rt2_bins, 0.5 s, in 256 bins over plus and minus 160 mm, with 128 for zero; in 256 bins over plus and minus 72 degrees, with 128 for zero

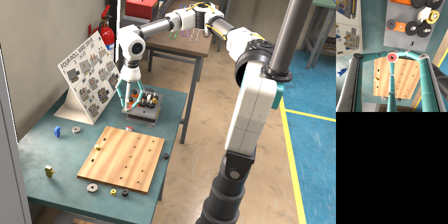R 492 -217 111, 1 0 -100, -96 28 -1, 30, tips 0 -21 198, 19 11 199, -18 11 199. Camera 86 879 918, 17 -80 -57, -95 -29 12

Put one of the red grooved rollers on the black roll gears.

0 85 71 139 128 128 126 232 128 128 128 128 128 128 128 128 128
